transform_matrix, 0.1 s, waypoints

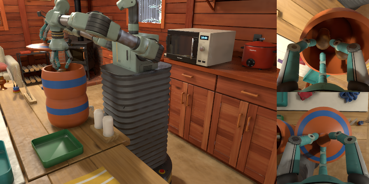R 476 -295 428, 54 2 -84, -39 -88 -27, 28, tips 0 -21 145, 21 13 146, -17 11 145. L 475 -39 312, 0 -8 -100, -89 45 -4, 40, tips 0 28 147, 25 -14 147, -24 -14 147. Base. Camera 794 1104 579, -55 -76 -35, -81 59 0
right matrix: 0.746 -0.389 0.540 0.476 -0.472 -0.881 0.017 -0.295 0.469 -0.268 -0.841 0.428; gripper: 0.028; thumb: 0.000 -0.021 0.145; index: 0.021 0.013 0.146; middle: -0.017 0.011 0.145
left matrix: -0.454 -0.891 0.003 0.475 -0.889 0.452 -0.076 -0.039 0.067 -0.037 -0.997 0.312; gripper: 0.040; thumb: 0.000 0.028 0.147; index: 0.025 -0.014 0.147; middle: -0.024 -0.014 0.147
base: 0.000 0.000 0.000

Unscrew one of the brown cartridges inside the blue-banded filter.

right matrix: 0.745 -0.389 0.541 0.476 -0.472 -0.881 0.017 -0.295 0.471 -0.268 -0.841 0.430; gripper: 0.013; thumb: 0.000 0.004 0.132; index: -0.021 -0.009 0.110; middle: 0.022 -0.008 0.112
left matrix: -0.466 -0.885 0.003 0.475 -0.882 0.465 -0.077 -0.038 0.067 -0.039 -0.997 0.312; thumb: 0.000 0.027 0.146; index: 0.025 -0.015 0.147
base: 0.000 -0.001 0.000
